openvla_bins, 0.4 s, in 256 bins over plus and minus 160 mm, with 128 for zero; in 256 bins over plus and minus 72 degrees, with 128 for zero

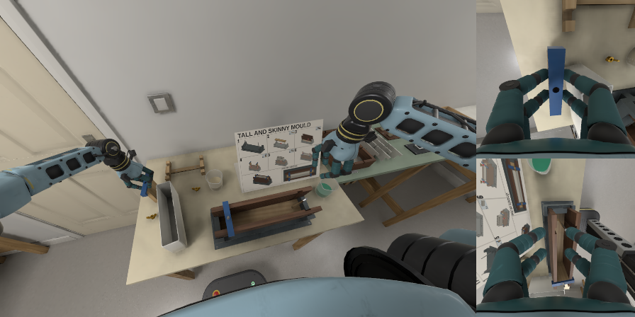R 267 30 489, 0 64 77, 23 75 -62, 28, tips 19 -22 131, 19 22 131, -19 22 131, -19 -22 131. L -393 106 679, 17 61 78, 97 -24 -2, 14, tips 19 15 130, 19 -16 131, -19 -16 131, -19 15 130. Base. Head -13 50. Camera 1572, 0 -64 -77

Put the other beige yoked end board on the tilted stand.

128 128 128 128 128 128 64 128 128 128 128 128 128 128 128 128 128 128 128 128 92 85 128 128 128 1 128 128 128 128 128 128 128 128 128 128 128 128 128 128 128 128 128
